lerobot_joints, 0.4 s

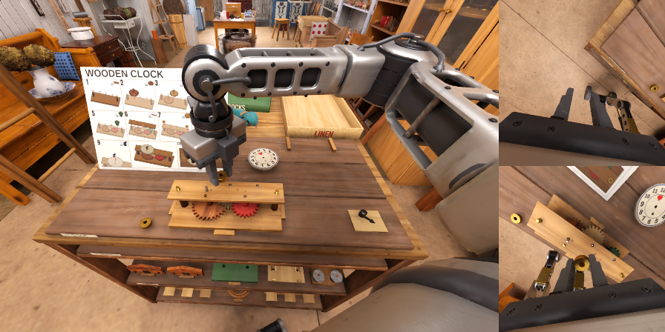R joints 93 31 -88 109 -87 92 -125, 395 -82 161, 0 1 -100, 39 -92 0, 26. L joints 94 74 -84 101 -87 99 -151, 414 391 188, 0 0 -100, 4 -100 0, 32. Torso joints 430. Base. Head -23 45. Camera 115 -31 465, 65 -27 -71, -39 -92 0
{"right_j1.pos": 92.7, "right_j2.pos": 31.4, "right_j3.pos": -88.1, "right_j4.pos": 109.2, "right_j5.pos": -86.8, "right_j6.pos": 92.0, "right_j7.pos": -125.2, "right_grip.pos": 24, "left_j1.pos": 93.6, "left_j2.pos": 74.0, "left_j3.pos": -84.4, "left_j4.pos": 100.7, "left_j5.pos": -87.1, "left_j6.pos": 98.7, "left_j7.pos": -150.8, "left_grip.pos": 29, "t1.pos": 429.8, "forward.pos": 0.0, "left.pos": 0.0, "turn_left.pos": 0.0, "pan.pos": -22.7, "tilt.pos": 45.0}

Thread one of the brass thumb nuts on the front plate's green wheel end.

{"right_j1.pos": 90.3, "right_j2.pos": 51.8, "right_j3.pos": -87.6, "right_j4.pos": 124.1, "right_j5.pos": -88.1, "right_j6.pos": 91.9, "right_j7.pos": -151.4, "right_grip.pos": 15, "left_j1.pos": 93.7, "left_j2.pos": 74.0, "left_j3.pos": -84.4, "left_j4.pos": 100.7, "left_j5.pos": -87.1, "left_j6.pos": 98.7, "left_j7.pos": -150.8, "left_grip.pos": 29, "t1.pos": 429.8, "forward.pos": 0.1, "left.pos": 0.0, "turn_left.pos": 0.0, "pan.pos": -22.6, "tilt.pos": 45.0}
